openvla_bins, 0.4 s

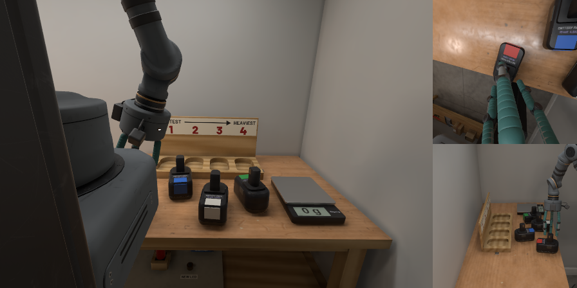R -220 92 504, -36 87 32, 57 -6 82, 63. Base. Camera 363, 2 -95 -30

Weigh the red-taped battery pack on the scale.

125 135 130 128 128 128 125 128 128 128
